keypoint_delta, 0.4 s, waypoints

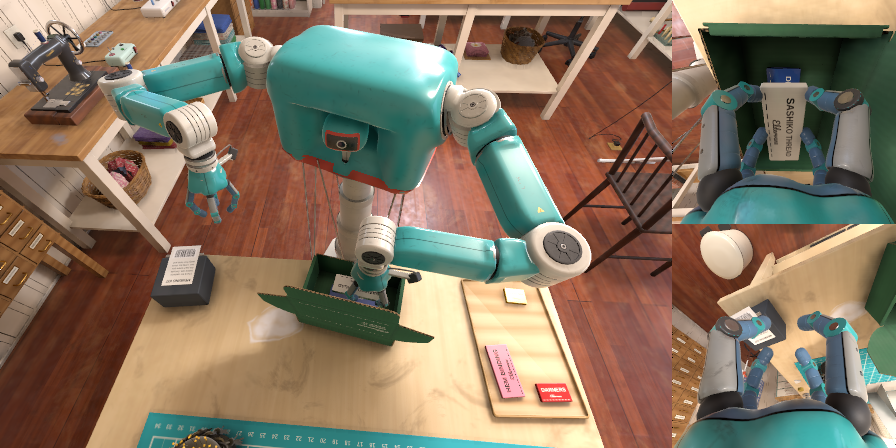R -291 560 447, -8 98 -15, 33 -12 -94, 43, tips 0 -28 123, 28 0 123, 0 28 123, -28 0 123. L 62 679 299, 1 100 1, 51 1 -86, 60, tips 0 37 122, 37 0 123, 0 -36 123, -37 0 123. Base. Camera 1683, -2 81 58, 100 2 0

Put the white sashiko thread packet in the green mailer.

R501500500501499496498500504t500501500i500500500m500500500r500500500 L492563503491499514506499487t500487497i483500496m500521494r519500495 B500500500
